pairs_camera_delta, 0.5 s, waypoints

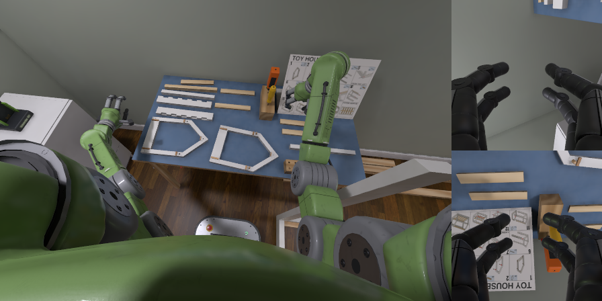R 295 -194 740, 4 11 99, -99 -11 5, 40, tips 19 -28 147, 18 28 146, -18 28 146, -18 -28 147. L -482 -211 828, -6 -72 69, -18 69 70, 45, tips 18 30 147, 18 -31 147, -18 -31 147, -18 30 147. Base. Camera 842, 0 -43 -90

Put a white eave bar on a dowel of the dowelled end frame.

R: position x=-1 y=+4 z=-7 rotation rx=+0.5 ry=+0.0 rz=+0.0 grip=-1 thumb thumb_x=+0 thumb_y=+0 thumb_z=+0 index index_x=+0 index_y=+0 index_z=+0 middle middle_x=+0 middle_y=+1 middle_z=+1 ring ring_x=+0 ring_y=-1 ring_z=+0 | L: position x=-1 y=+4 z=-7 rotation rx=+0.4 ry=+0.1 rz=-0.1 grip=+1 thumb thumb_x=+0 thumb_y=+0 thumb_z=-1 index index_x=+0 index_y=+0 index_z=+0 middle middle_x=+0 middle_y=+0 middle_z=+0 ring ring_x=+0 ring_y=+0 ring_z=+0 | base forward=-1 left=+0 turn_left=+0.0
